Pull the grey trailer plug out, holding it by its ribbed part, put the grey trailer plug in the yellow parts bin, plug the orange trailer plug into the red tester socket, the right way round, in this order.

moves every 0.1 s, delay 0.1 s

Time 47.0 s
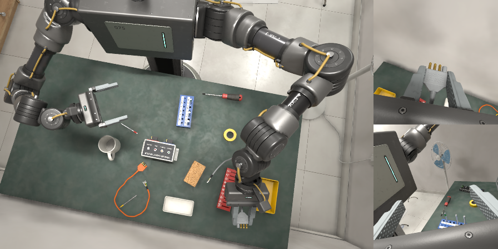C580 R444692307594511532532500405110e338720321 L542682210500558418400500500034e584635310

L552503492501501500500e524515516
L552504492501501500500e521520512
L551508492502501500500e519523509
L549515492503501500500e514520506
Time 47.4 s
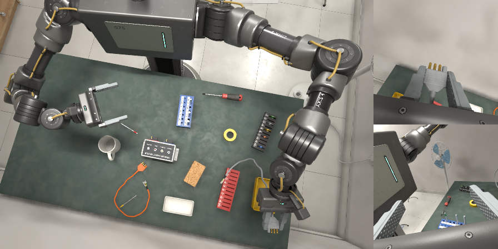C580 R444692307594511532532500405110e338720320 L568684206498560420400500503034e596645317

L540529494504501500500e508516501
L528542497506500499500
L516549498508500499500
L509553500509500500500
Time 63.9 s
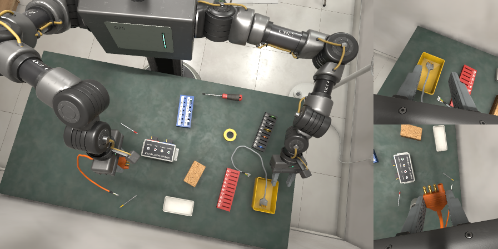C580 R450678254508596474488475404034e397613314 L588728234499570428400500502046e615672340

R521499535500515500500e513489513
R524499541500517500500e518486517
R524500542501518500500e522486518
R522501541501519500500e523486520
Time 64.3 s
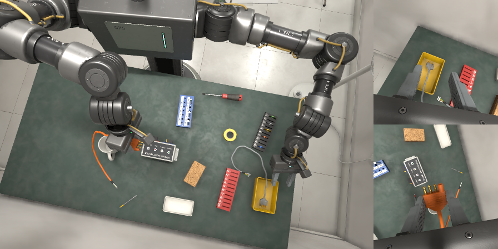C580 R459678270502596472466474409034e403607320 L588728234499570428400500502046e615672340

R517503536501520499500e518491515
R511506529501519498500e511497506
R506508523502519496500e504502499
R502510519502519496500e501500501
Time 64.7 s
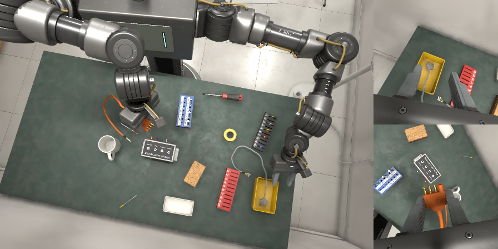C580 R466679284496596473441476423034e410604326 L589728235499570428400500502046e615672340

R500511516502518496500e499498502
R500510515501518495500e497500499
R499511514501518495500
R497512513502518495500
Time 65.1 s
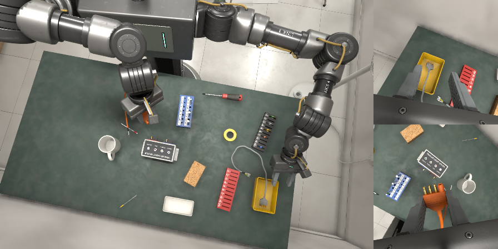C580 R467685292496597477419483444034e409604325 L588728235499570428400500502046e615672340

R496513511502519495500
R496515510502519495500
R496518511502518495500
R496521511501518495500
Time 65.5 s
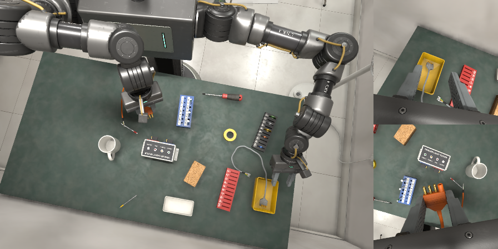C580 R465690296497598480407491466034e407607321 L588728234499570428400500502046e615672340

R496528510501518495500
R496535508500518495500
R497544505500516496500e505523480
R498552503499513497500e511527479
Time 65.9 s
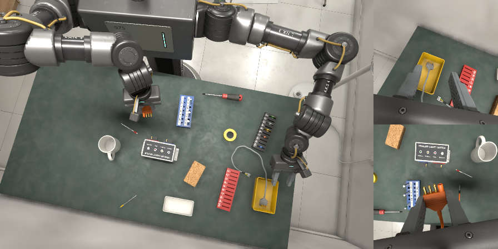C580 R464704300500598481400498492034e405614313 L588728235499570428400500502046e615672340

R499555502499509499500
R500556500498506500500
R499556499498505500500
R499556498498505500500
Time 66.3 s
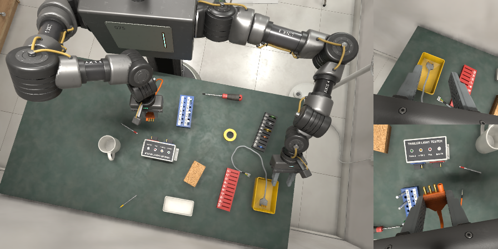C580 R463728300498598479400499505034e412628304 L588728235499570428400500502046e615672340

R499556498498505500500
R499556498498505500500
R499554499498505500500
R499551498498505500500
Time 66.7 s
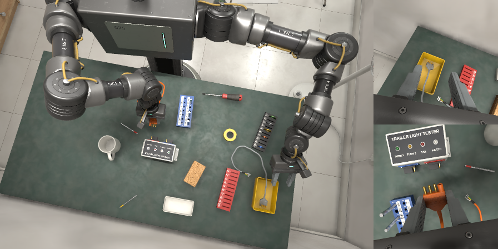C580 R463752299496597477401499513034e420646296 L588728235499570428400500502046e615672340

R499546498498504500500
R499540497498503500500e504542493
R498535495e497544493
R498531493
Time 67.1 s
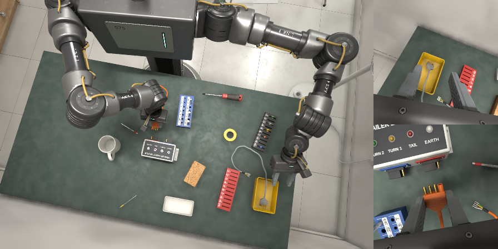C580 R463772298495597475402499518034e425665293 L588728235499570428400500502046e615672340

R498524494
R499515496
R499507498
hold
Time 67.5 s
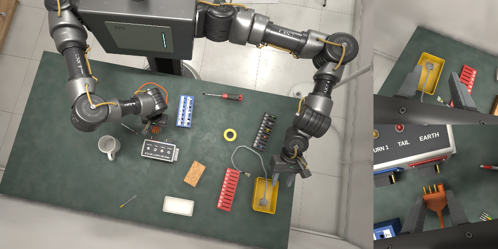C580 R462781296495597474402499518034e423676292 L588728234499570428400500502046e615672340

hold
hold
R500499500501501499500
R500499500503501499500e488508496
R500500499507500498500e479512495
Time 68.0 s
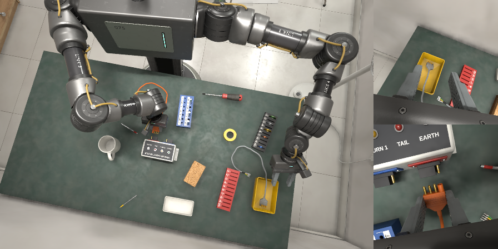C580 R462781296495597475402500519034e423677292 L588728235499570428400500502046e615672340

R498501498510500498500
R498501498512501497500
R499500499512501497500
R499500498510501498500
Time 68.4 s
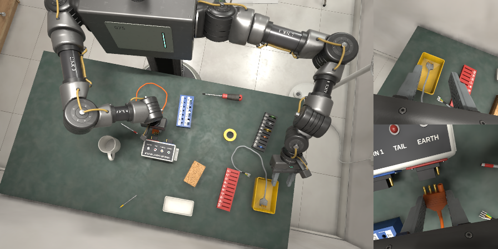C580 R462781295498599488402500519034e414680289 L588728234499570428400500502046e615672340

R499500497508501498500
R499500494
R498500492
R497500491
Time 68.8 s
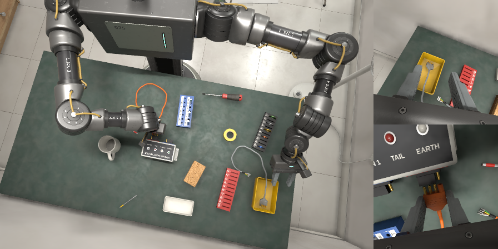C580 R462781294501600500402501521034e409681289 L588728234499570428400500502046e615672340

R497500490
R497500488
R497500486
R497500484
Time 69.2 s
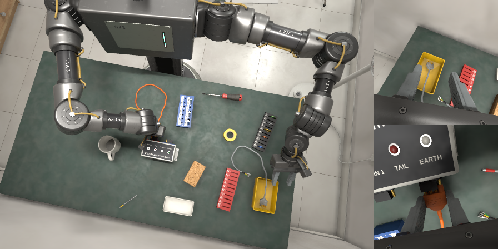C580 R461781291501600501402500520034e408681289 L588728235499570428400500502046e615672340

R496500483
R497500485
R497500487
R498500490
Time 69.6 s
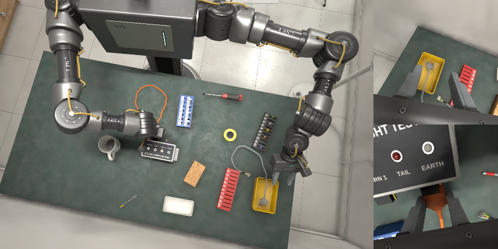C580 R461781290501600503402500520034e407681289 L588728235499570428400500502046e615672340

R499500495497501501500
R499500499
R500500502
R500500503
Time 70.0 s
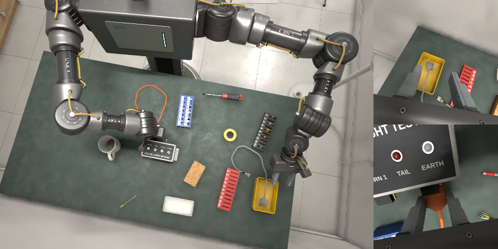C580 R461781290500600501402500520034e408681289 L588728234499570428400500502046e615672340

hold
hold
R500499501
R500499501500500500526
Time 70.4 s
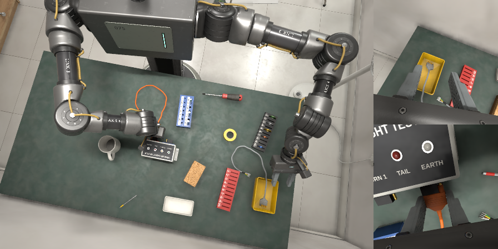C580 R461781290500600500402500520034e408681288 L588728234499570428400500502046e615672340

hold
hold
R500500500
hold
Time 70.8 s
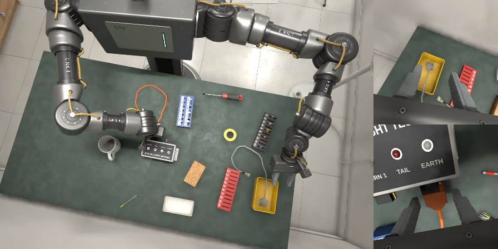C580 R461781290500600500402500520060e408681289 L588728235499570428400500502046e615672340

R499500500
hold
R500496503
R501491507
R502482512
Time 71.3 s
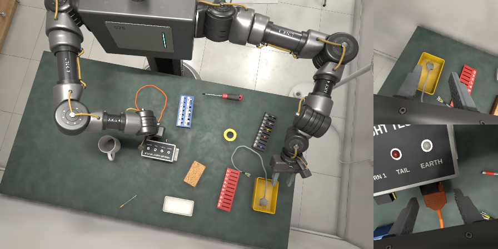C580 R461781291500600500402500520060e408681289 L588728234499570428400500502046e615672340

R504473517
R504464520
R504458522
R503460519
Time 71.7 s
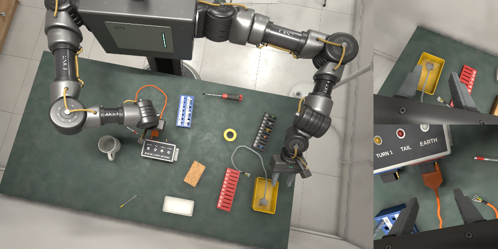C580 R462770297500600500402500520060e408673289 L588728234499570428400500502046e615672340

R503466516e504472504
R502477511e504477504
R501486507e502483503
R501494503e502491502
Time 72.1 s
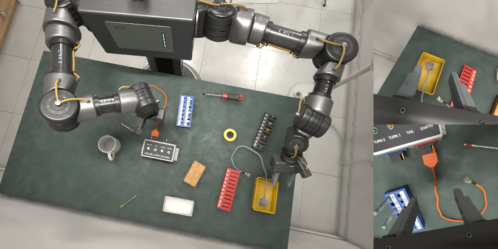C580 R463755304500600499402500520060e409662290 L588728235499570428400500502046e615672340

hold
hold
hold
hold
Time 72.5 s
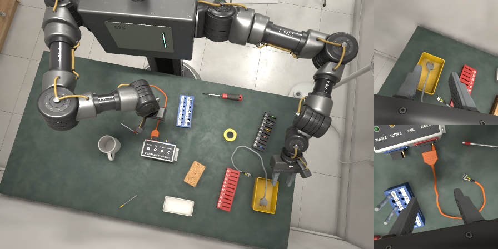C580 R464754305500600500402500520060e410659291 L588728235499570428400500502046e615672340

hold
hold
hold
hold
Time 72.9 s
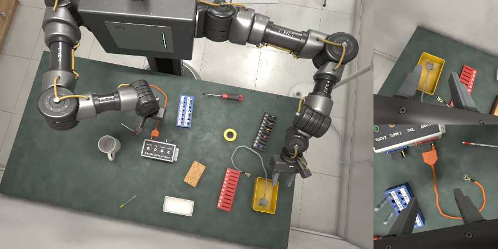C580 R464754305500600500402500520060e410659291 L588728235499570428400500502046e615672340

hold
hold
hold
hold
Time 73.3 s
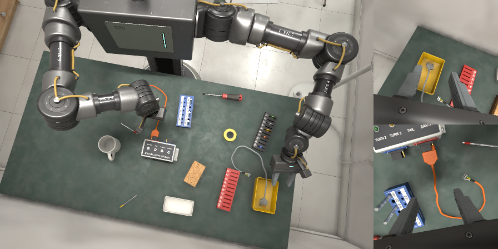C580 R464754305500600500402500520060e410659291 L588728235499570428400500502046e615672340

done
